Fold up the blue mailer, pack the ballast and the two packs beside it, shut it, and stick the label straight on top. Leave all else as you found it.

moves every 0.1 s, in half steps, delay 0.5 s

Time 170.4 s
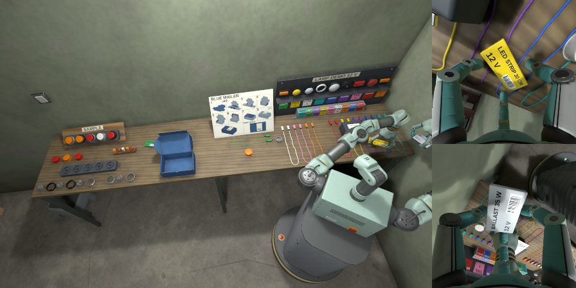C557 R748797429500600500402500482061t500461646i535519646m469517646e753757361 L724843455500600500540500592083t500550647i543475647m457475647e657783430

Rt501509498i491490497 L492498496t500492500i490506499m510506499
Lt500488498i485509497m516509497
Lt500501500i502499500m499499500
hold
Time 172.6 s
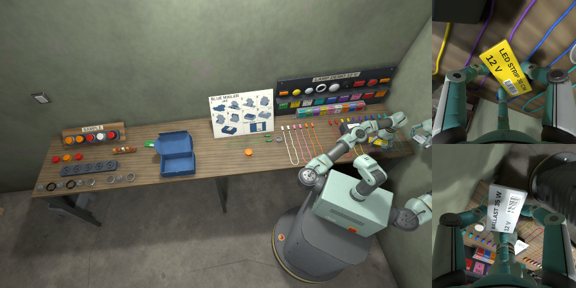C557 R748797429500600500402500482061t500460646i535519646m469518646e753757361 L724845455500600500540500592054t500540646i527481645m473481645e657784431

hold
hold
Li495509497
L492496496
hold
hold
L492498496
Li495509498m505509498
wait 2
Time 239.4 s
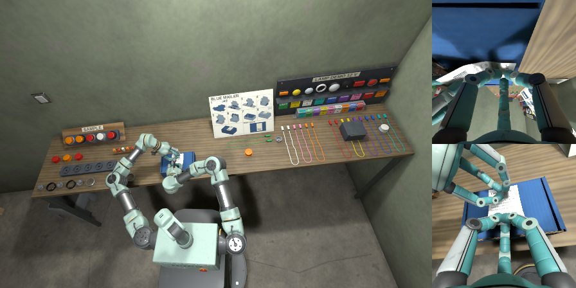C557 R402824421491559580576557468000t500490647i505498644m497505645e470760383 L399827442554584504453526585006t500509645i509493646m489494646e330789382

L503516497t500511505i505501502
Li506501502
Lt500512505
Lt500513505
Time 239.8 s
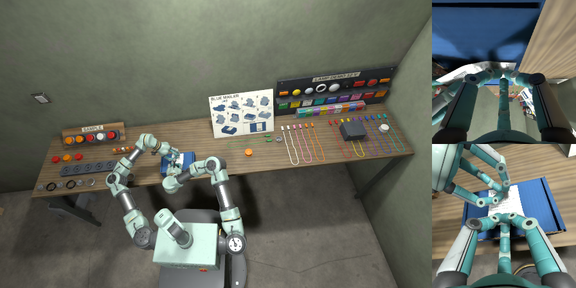C557 R402824421491559580576557468000t500490647i505498644m497505645e470760383 L399827442554584504453526585007t500510645i510493646m489494646e330789382

Lt500513506i507501502
R501496502t500510495i490497494m509493493 Lt500514506
R503494503t500501500i499500500m501500500
R504490505t500498500i501501500m499501500 Lt500515506
R503490507t500498500i502501500m498501500 Lt500515506i507500503
R503490507t500501499i500500499m500499499 Lt500516506
R505490506t500500499i501501500m500500499 Li507499503
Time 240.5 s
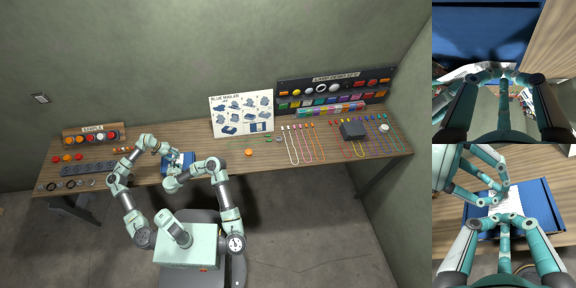C557 R402824421491559580576557468000t500490647i505498644m497505645e470760383 L399827442554584504453526585007t500510645i510494646m489494646e330789382

R504490505t500494499i508506501m492504500 Lt500516506
R505490506t500490499i514512502m485507500 Lt500517506
R504492505i513512502m484508500
Ri507507502m486505500 Li508498503
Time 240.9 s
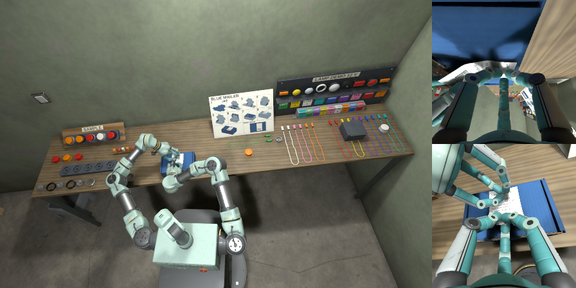C557 R402823422491559580576557468003t500487648i507499644m494506646e471760383 L399827442554584504453526585008t500511646i511494646m489494646e330789382

Ri502503501m489503500 Lt500517506
Rm493500501
R500498497m495498501 Li508497503
R499498493m497496501 Lt500518506
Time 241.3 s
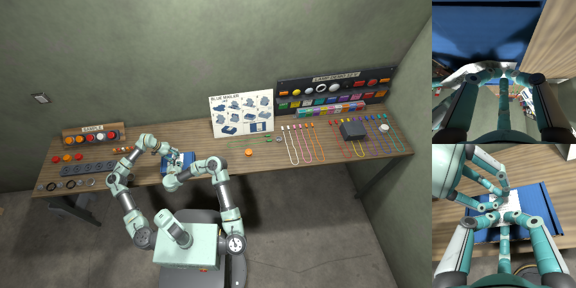C557 R402822423491559580576557467021t500480647i516506645m486511646e472759383 L399827442554584504453526585008t500511646i511495646m489494646e330789382

R500498490m499495501
R500498487m500494501
R500498484m501494500 Li509496503
R500498484m501495500
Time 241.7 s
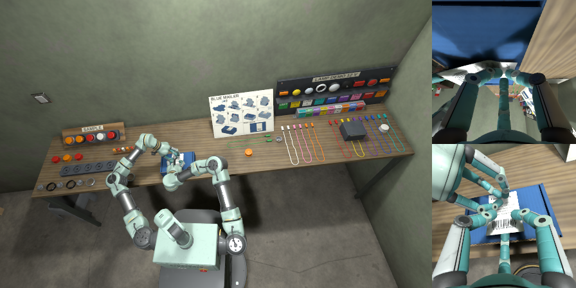C557 R402822424491559580576556468034t500477647i520511647m476516646e472759383 L399827442554584504453526585008t500511646i511495646m489494646e330789382

R499498483m501495499 Li509496504
R502498486m503500499
R502498490
hold
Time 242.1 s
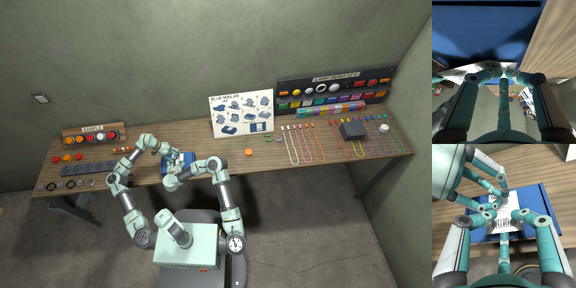C557 R403822423491559581576557467033t500477647i520511647m477514647e472759383 L399827442554584503453526585008t500511646i511495646m489494646e330789382

R503498497m501501500
Lt500517506
hold
Li508496504
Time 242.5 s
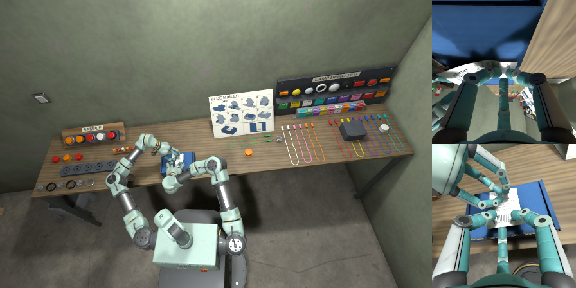C557 R402821420491559581576557468030t500477647i520511647m478510647e471758383 L399827442554584504453526585009t500512646i512494646m489494646e330789382

R503498497t500496500i503502500m497502500
R503496488499498498500
R505492478496498495500i503502500m497502500 L502516499t500516506
R512484477489494486500t500495500i505503500m496503500 L502502499
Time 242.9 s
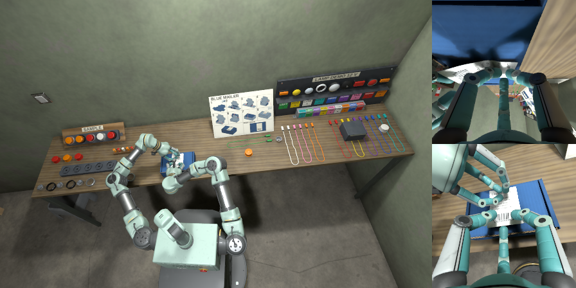C557 R402821420491559580576557468030t500477647i520511647m480511646e471758383 L399827442554584503454526585009t500512646i512494646m489494646e330789382

R522476485481490477500t500496500i504502500 L502488496
R534468498475486472500t500494500i506504500m494504500 L505480478i507497503
R547464508472486471500t500497500i503502500m497502500 L509482460t500512504
R562464520468488479500t500493500i506504500m494504500 L508492450t500507502i496502498e475494482
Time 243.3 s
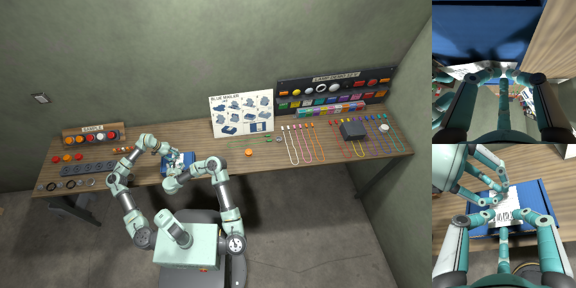C557 R403821418491559580577556468037t500473647i522513647m477513646e471757382 L399827442554584503454526585009t500512646i512494647m489494646e330789382

R575464530467494488500t500497500i503502500m497502500 L505504452t500499500i494503497e474504480
R590464548465498495500t500492500i507504500m493504500 L502514468t500495498i494503497
R603466564465500498500t500497500i503502500m497501500 L503520482t500493497
R616468584466500499500t500492500i508504500m492504500 L502524493t500493497
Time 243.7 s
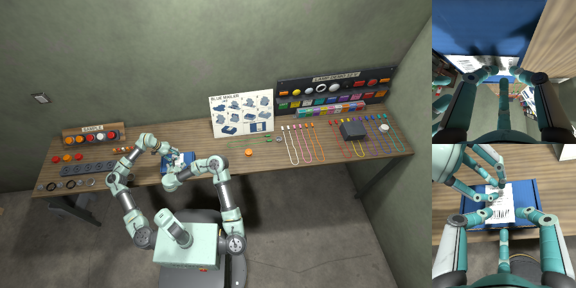C557 R407818417495570572585540467049t500468647i528516647m472516646e476752381 L400825440553585503453526584023t500525651i518490650m489494646e329788381

R627468598466500499500t500497500i503502500m497502500 L502526496t500495499
R640466611466500499500t500491500i508504500m492505500 Lt500497500i499500500
R641468612467498501500t500497500i503502500m497502500 L504518492t500498500
R605476583477498500500t500491500i508505500m492504500 L502500493
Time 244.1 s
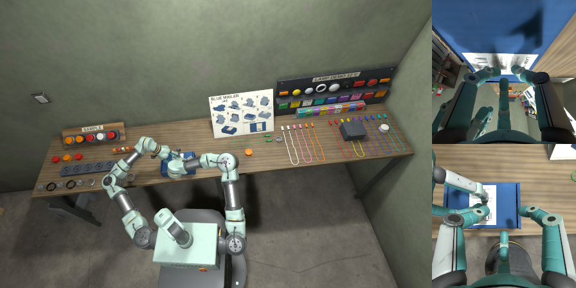C557 R421812424498582557589528463062t500461647i534520647m466520647e491751382 L400826434553585504453526585015t500520649i512493647m489494646e325788378

R559488545t500497500i503502500m497502500 L502484490t500503502
Rt500491500i508505500m492505500 L503476469
Rt500496500i504502500m496502500 L504474448
Rt500491500i508504500m492505500 L504486441
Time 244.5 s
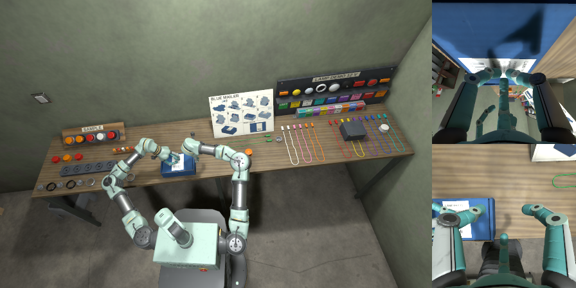C557 R442807441498592539588519458077t500453647i540523647m460523647e504753382 L400827434553584504453525585008t500511645i510493646m489494646e325789378

R502496496t500496500i504502500m496502500 L503504449t500499499
Rt500494500i505503500m495503500 L503516469
L503520485
L503520495
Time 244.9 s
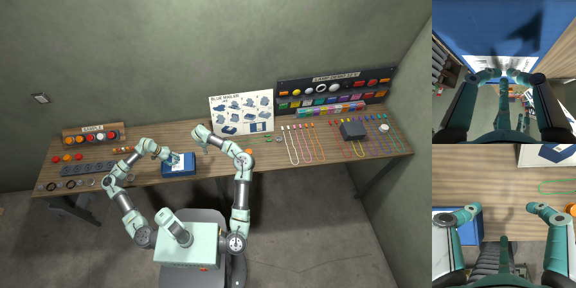C557 R450806447498594534589517458092t500446647i547527647m453527647e506754382 L401825430553585503453526584010t500514647i511493647m489494646e323788376

L502520496
Lt500501501
L502510496
L502496496t500504502
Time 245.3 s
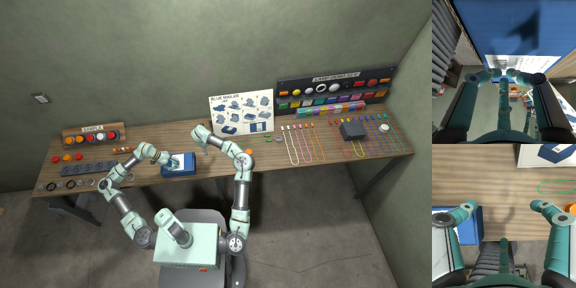C557 R450806447498594534589517458105t500439647i552530647m448530647e506754382 L401826424553585503453526584009t500513646i511493647m489494646e320789374

L499478496t500509503i506498501m496498500
L482454497t500510503i507498501
L462436497t500509502i504498500m496498500
L442436495t500505500i504498500m495497501
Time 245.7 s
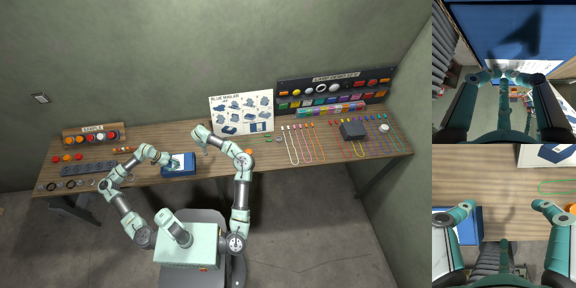C557 R450806447498594534589517458106t500438647i553530647m447531647e506754382 L401828424553584504453526585007t500510645i510493646m489494646e320790373

L431448494t500501499m497498500
L422460496t500504499i505497500m494496500
L416468498t500502499i503498500m497498500
L411472497t500507500i507496500m493496500
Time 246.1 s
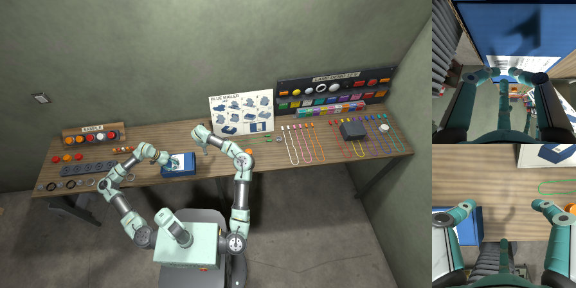C557 R450806447498594534589517458106t500438647i553530647m447531647e506754382 L398823424553585503453526584019t500519648i515492647m486492646e319787373

L406476498t500503500i503498500m497498500
L398478497t500508500i507496500m493496500
L392482500t500503500i503498500m497498500
L385484500t500508500i508495500m492496500
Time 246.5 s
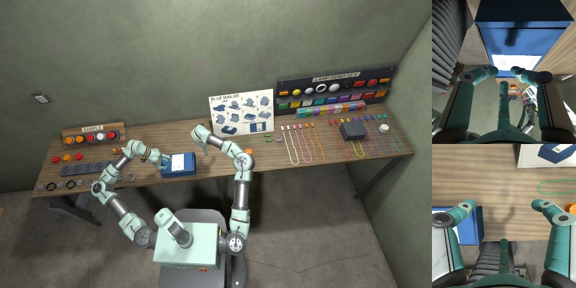C557 R450806447498594534589517458106t500438647i553530647m447531647e506754382 L386815424553585503453526584029t500523647i519489647m481489647e314784367

L386488499
L416492498
hold
hold
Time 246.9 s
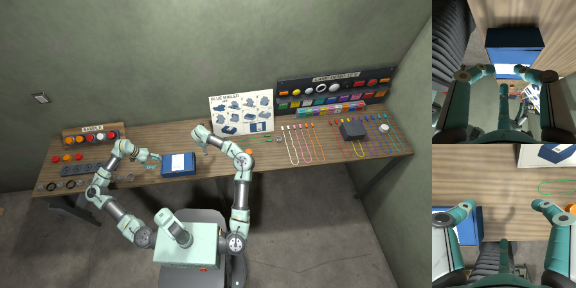C557 R450806447498594534589517458106t500438647i553530647m447531647e506754382 L369812424553585503453527584043t500530647i525486647m475485647e309783360

hold
L503496497
hold
hold
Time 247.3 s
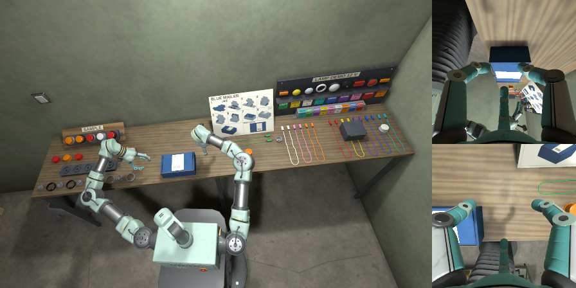C557 R449806447498594534589517458106t500438647i553530647m447531647e506754382 L353811424553584503454527584055t500536647i531482647m469483647e307782356

hold
L503496497
R502498496
hold
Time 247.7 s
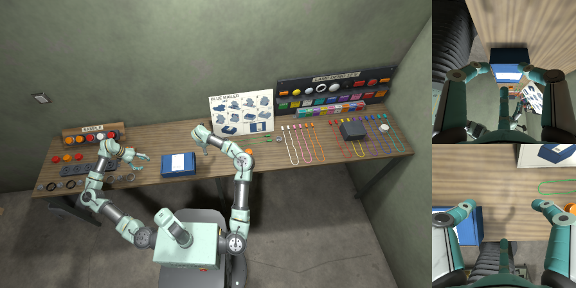C557 R450806447498594534589517458106t500438647i553530647m447531647e506754382 L353811424553585503453527584056t500536647i531482647m469482647e307782356

hold
L503496497
hold
hold
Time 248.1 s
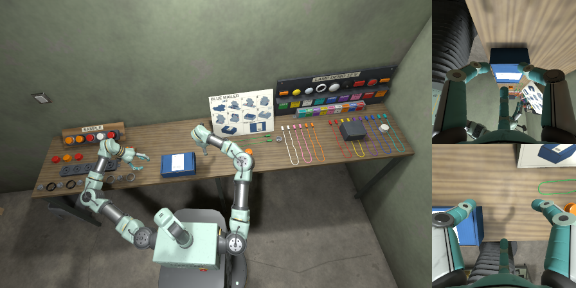C557 R450806447498594534589517458106t500438647i553530647m447531647e506754382 L353811424553585503453527584056t500536647i531482647m469482647e307782356

hold
hold
hold
hold
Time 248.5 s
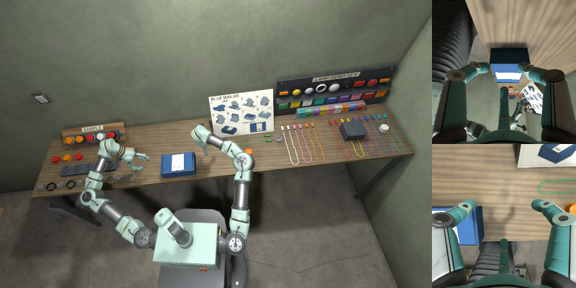C557 R450806447498594534589517458106t500438647i553530647m447531647e506754382 L353811424553585503453527584056t500536647i531482647m469482647e307782356

done
